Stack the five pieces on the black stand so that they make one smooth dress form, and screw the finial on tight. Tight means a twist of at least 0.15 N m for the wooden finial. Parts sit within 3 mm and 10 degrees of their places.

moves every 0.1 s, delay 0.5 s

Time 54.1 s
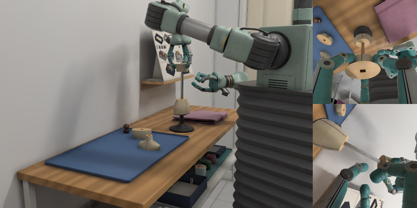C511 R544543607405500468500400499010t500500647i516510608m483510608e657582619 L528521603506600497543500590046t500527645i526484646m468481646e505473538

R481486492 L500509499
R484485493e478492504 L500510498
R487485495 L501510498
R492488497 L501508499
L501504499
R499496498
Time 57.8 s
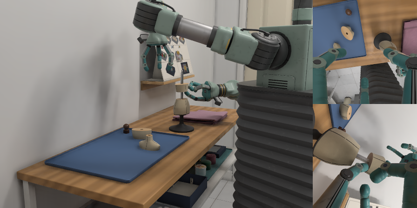C511 R535554604405500468500400499010t500500647i516510608m483510608e655584614 L498526579504600500497500600087t500551647i544474647m455474647e495479509

R510506502 L483569484500462502500
R509506502 L486556485500469502500
R507504502 L492534490500480501500
L497517494
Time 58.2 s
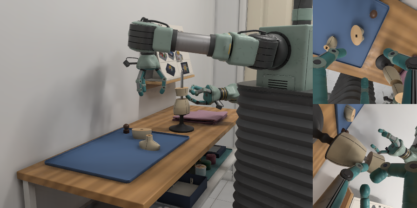C511 R537558605405500468500400499010t500500647i516510608m483510608e658585614 L490552572501600500446500584087t500551647i544474647m455474647e492496501

hold
R502499500
hold
L501498500
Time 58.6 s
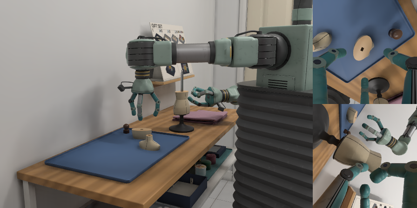C511 R540560605405500468500400499010t500500647i516510608m483510608e660585613 L485571567500600500420500560087t500551647i544474647m455474647e492505497

L501503500
L502512501
L502522501
L502529502
L501530501
L501528500
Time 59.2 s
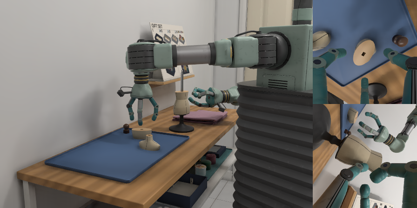C511 R540560606405500468500400499010t500500647i516510608m483510608e661585613 L485574566500600500417500556087t500551647i544474647m455474647e492508496

L501521499500500501500
hold
hold
hold
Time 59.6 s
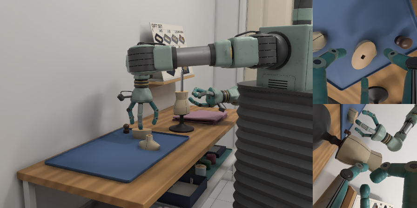C511 R540560606405500468500400499010t500500647i516510608m483510608e661585613 L485579567500600500417500556087t500551647i544474647m455474647e492511497

hold
hold
hold
hold
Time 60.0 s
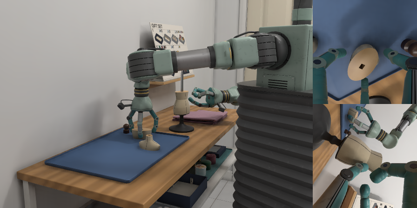C511 R540560606405500468500400499010t500500647i516510608m483510608e661585613 L485587567499600500417500556087t500551647i544474647m455474647e492515498

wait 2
Lt500495500i496503500m504503500
hold
Lt500495500m504503500
Lt500495500i496502500m504502500
Lt500495500i495502500m504502500
Lt500495500i495502500m504502500
Lt500495500i495503500m504502500
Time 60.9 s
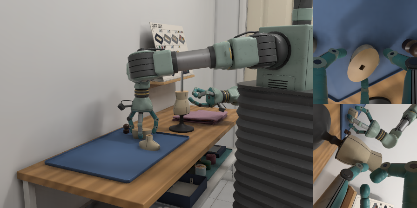C511 R540560606405500468500400499010t500500647i516510608m483510608e661585613 L485588567499600500417499556083t500549647i542475647m457475647e492515498

Lt500495500i495503500m504502500
Lt500495500i495503500m504503500
Lt500494500i495503500m504503500
Lt500500499i500501500m504503500
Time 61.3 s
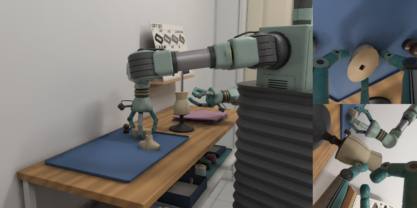C511 R540560606405500468500400499010t500500647i516510608m483510608e661585613 L485588567499600500417499556070t500542647i537478647m462478647e492515498

Lt500497499i496503498m504502499
Lt500491497i489507496m510505497
Lt500485496i482510494m515508495
Lt500485496i482510494m517509495
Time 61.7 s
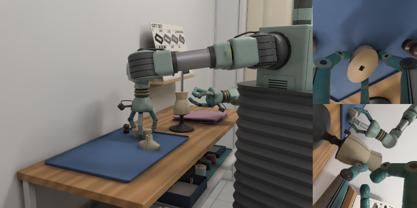C511 R540560606405500468500400499010t500500647i516510608m483510608e661585613 L485588567499600500417499556060t500537647i533481647m466480647e492515498

hold
Li482511494
hold
hold
L501496501
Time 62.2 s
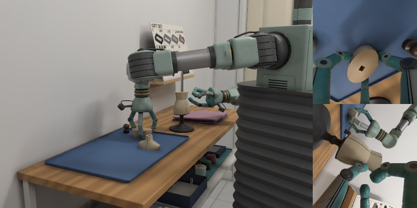C511 R540560606405500468500400499010t500500647i516510608m483510608e661585613 L485588567499600500417499556058t500536646i532481646m467481646e492515498

L501493501
L502487500
L502480500
L502472499
L501466500
L501465500
L501468500
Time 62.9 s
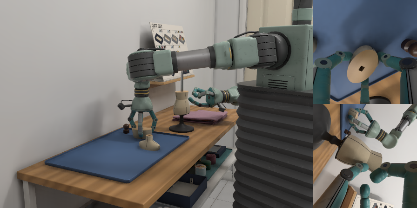C511 R540560606405500468500400499010t500500647i516510608m483510608e661585613 L485587567499600500417499556057t500536646i532481646m467481646e492515498

L502477500
hold
hold
hold
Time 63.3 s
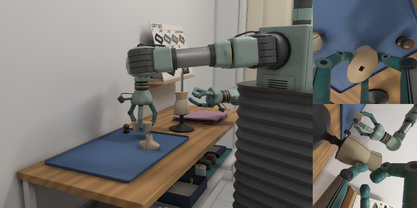C511 R540560606405500468500400499010t500500647i516510608m483510608e661585613 L485579567499600500417499556057t500536646i532481646m467481646e492511497

hold
R509499502502500495500 L504485503500512500500
R516500504504500489500 L508470506500525500500
R521502505506500484500 L513452509500539500500
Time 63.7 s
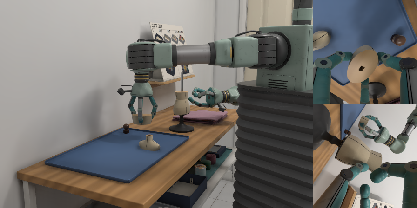C511 R540560606405500468500400499010t500500647i516510608m483510608e661585613 L485572567499600500417499556057t500536646i532481646m467481646e492508497

R522505506506500482500 L517440511500546500500
R521509505506500481500 L520432513500552500500
R519512504506500481500 L522428514500556500500
R516515502507500481500 L523426514500560500500
R513518502507500481500 L523426515500562500500
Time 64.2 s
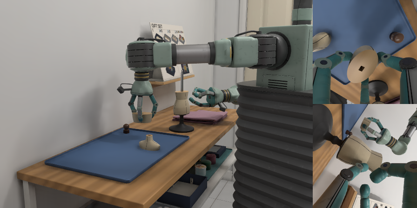C511 R542561606406504467496400498010t500500647i516510608m483510608e662584615 L485569568499600500423499563057t500536646i532481646m467481646e492506497

R509520500507500481500e493481524 L527428518500564500500
R506521500506500481500 L532432522500564500500
R502521499506500481500 L539440528499564500500
R498520498506500481500 L546451533499562500500
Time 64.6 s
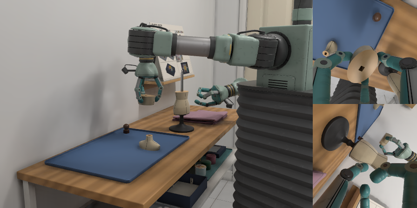C511 R548564608409525468476403491010t500500647i516510608m483510608e665580622 L491550572499600501466499594057t500536646i532481646m467481646e492494501

R493518497506500481500 L554467538500559500500
R489517495507500481500 L559481540500556500500
R485516494507500481500 L558494539501551500500
R484515493506500482500 L553502535500544500500
